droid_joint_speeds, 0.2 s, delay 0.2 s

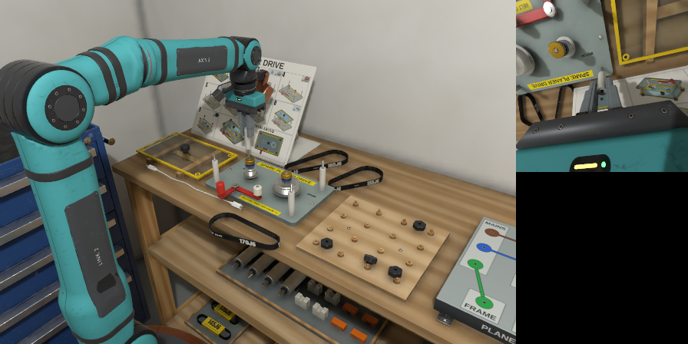R joints 5 -3 104 0 79 8, 623 -47 111, 0 0 -100, 22 98 0, 15. Camera -297 -589 612, 75 42 -51, 46 -89 -5

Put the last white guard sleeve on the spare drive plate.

[0.00, 0.02, 0.08, 0.00, -0.10, 0.00, 1.00]
